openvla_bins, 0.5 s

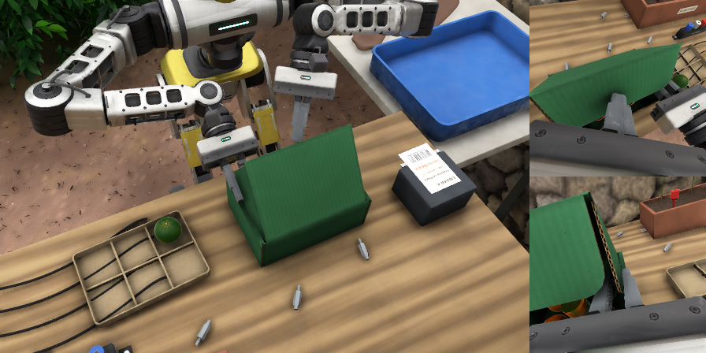R -37 32 908, 38 90 -23, -92 32 -24, 16. L 62 -78 903, -13 97 19, -99 -15 8, 0. Camera 1724, 2 -60 -80

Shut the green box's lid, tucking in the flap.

110 101 142 159 118 135 38 128 128 128 128 128 128 1
